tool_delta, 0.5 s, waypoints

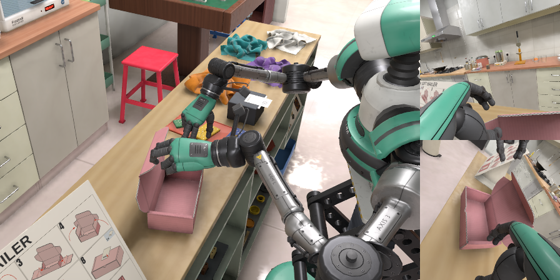R 9 751 1012, 1 100 3, -64 3 -77, 66, tips 15 6 125, 23 87 125, 6 87 125, -10 40 66, -21 39 59. L -66 637 776, -50 76 41, 87 44 24, 40, tips 15 -19 124, 24 -74 125, 6 -74 125, -10 -40 66, -21 -39 60. Base. Camera 873, 3 59 80, 100 -5 0

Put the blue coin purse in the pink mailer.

R496477493497502523501t500501500i500500500m500500500r500500500l501500500 L474466529474520473500t500500500i500500500m500500500r500500500l500499500
